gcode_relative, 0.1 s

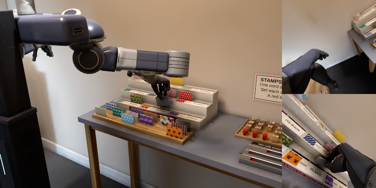R 557 -256 110, 15 -16 -97, 98 -13 17, 0, tips 15 39 125, 24 52 126, 6 54 125, -10 41 61, -21 40 55. L 372 350 320, 0 0 -100, -100 0 0, 96, tips 15 12 123, 21 -106 124, 4 -106 125, -13 -107 122, -28 -104 102. Base. Camera -626 -808 589, 82 47 -33, 48 -88 -5

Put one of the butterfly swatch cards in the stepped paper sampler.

T1 G91 G1 X-0.1 Y-0.4 Z-2.0 A0.6 B0.5 C-2.5 S0.0
